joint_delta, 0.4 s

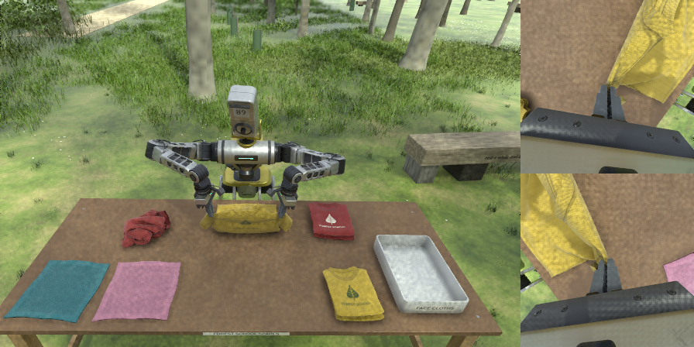R joints 121 39 -109 96 -60 82 -26, 449 -143 897, -1 17 -99, 98 -21 -4, 3. L joints 106 43 -88 96 -71 93 -23, 451 159 897, -1 -17 -99, -98 -21 4, 3. Torso joints 224. Base. Camera 1523 35 1803, -84 2 -54, 1 100 2

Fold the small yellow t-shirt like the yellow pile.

R424417470365466488488499 L449422460365444483476499 B500500500
